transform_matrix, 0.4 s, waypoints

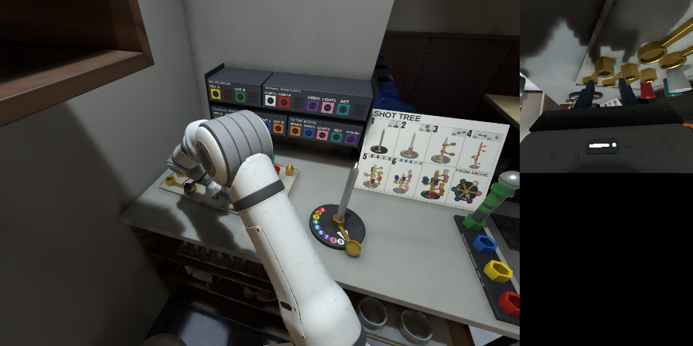R 581 152 58, 1 -68 -73, 100 1 1, 44. Base. Head -6 39. Camera 9 141 621, 77 -8 -63, -11 -99 0
matrix: -0.001 1.000 0.010 0.581 0.729 0.007 -0.684 0.152 -0.684 0.007 -0.729 0.058; gripper: 0.044
base: 0.000 0.000 0.000
head: -0.108 0.685

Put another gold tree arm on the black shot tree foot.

matrix: -0.001 1.000 0.010 0.580 0.730 0.008 -0.684 0.149 -0.684 0.006 -0.730 0.031
